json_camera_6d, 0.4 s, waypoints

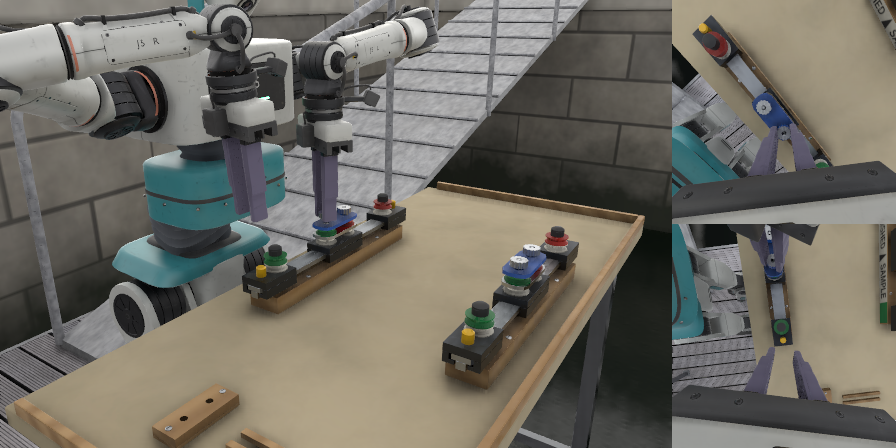R -128 -23 892, 8 91 40, 63 26 -73, 34. L -18 -22 1055, 1 94 34, 41 31 -86, 22. Base. Camera 463, -1 -94 -34
{"right": {"position": [-0.128, -0.023, 0.892], "rotation": [0.770, -0.308, 0.558, 0.633, 0.262, -0.729], "gripper": 0.034}, "left": {"position": [-0.018, -0.022, 1.055], "rotation": [0.911, -0.154, 0.382, 0.412, 0.309, -0.858], "gripper": 0.022}, "base": [0.000, 0.000, 0.000]}

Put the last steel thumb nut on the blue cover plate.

{"right": {"position": [-0.128, -0.023, 0.892], "rotation": [0.770, -0.308, 0.558, 0.633, 0.262, -0.729], "gripper": 0.034}, "left": {"position": [-0.018, -0.018, 1.057], "rotation": [0.949, -0.121, 0.290, 0.314, 0.322, -0.893], "gripper": 0.000}, "base": [0.000, 0.000, 0.000]}
